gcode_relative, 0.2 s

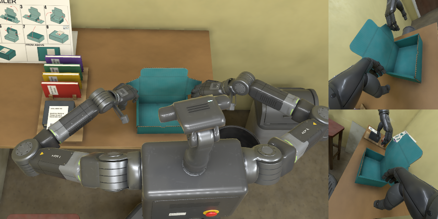R 411 -129 936, 0 10 -100, 39 92 9, 70, tips 15 4 125, 21 90 126, 4 89 126, -13 90 122, -27 90 109. L 415 178 946, 17 -2 -99, -64 76 -13, 35, tips 15 -21 124, 21 -72 126, 4 -72 126, -13 -72 121, -28 -74 109. Base. Camera -437 170 2420, 48 -8 -87, -7 -100 5

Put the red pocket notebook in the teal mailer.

T1 G91 G1 X-2.2 Y-18.9 Z10.4 A2.5 B3.6 C-6.3 S72.4
T2 G91 G1 X-6.0 Y12.7 Z15.1 A-2.8 B0.7 C16.2 S35.5
